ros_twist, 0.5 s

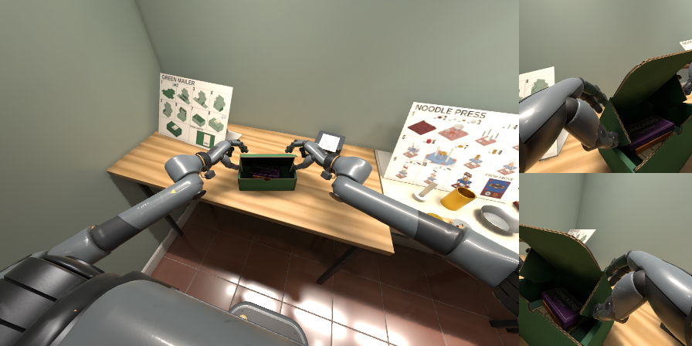R 626 57 913, 11 69 -71, 71 44 54, 47, tips 18 16 124, 26 79 125, 6 79 124, -13 40 67. L 567 240 914, 48 -50 -72, -84 -1 -55, 49, tips 17 -14 124, 27 -79 124, 6 -79 125, -13 -41 67. Head 18 47. Camera 126 24 1353, 65 21 -73, 31 -95 0

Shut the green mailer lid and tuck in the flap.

right_twist: {linear: {x: -0.012, y: -0.069, z: 0.057}, angular: {x: -0.32, y: 0.05, z: 0.03}}
right_gripper: {position: 0.095}
right_thumb: {thumb_x: 0.000, thumb_y: -0.054, thumb_z: -0.004}
right_index: {index_x: 0.004, index_y: 0.041, index_z: 0.000}
right_middle: {middle_x: 0.000, middle_y: 0.046, middle_z: 0.000}
right_ring: {ring_x: 0.000, ring_y: 0.000, ring_z: 0.000}
left_twist: {linear: {x: -0.008, y: 0.003, z: 0.007}, angular: {x: 0.40, y: 0.04, z: -0.31}}
left_gripper: {position: 0.048}
left_thumb: {thumb_x: 0.000, thumb_y: 0.000, thumb_z: 0.000}
left_index: {index_x: 0.000, index_y: 0.000, index_z: 0.000}
left_middle: {middle_x: 0.000, middle_y: 0.000, middle_z: 0.000}
left_ring: {ring_x: 0.000, ring_y: 0.000, ring_z: 0.000}
head: {pan: 0.00, tilt: 0.00}
